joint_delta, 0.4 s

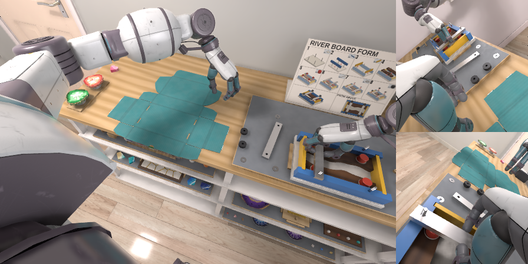R joints 54 38 -48 90 90 -82 -65, 628 -130 73, -3 2 -100, -21 98 2, 13, tips 24 35 133, 26 80 135, 9 56 78. L joints 67 57 -62 92 105 -72 -64, 641 280 144, 0 0 -100, 0 100 0, 34, tips 21 -31 154, 30 -85 155, 5 -85 155. Torso joints 555. Base. Camera 108 40 675, 49 32 -81, 55 -84 0

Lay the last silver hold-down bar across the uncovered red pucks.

R510496503512499494525508t500495500i499506500m500499507 L500500500499500500499501t499501500i500499500m500500500 B500500500
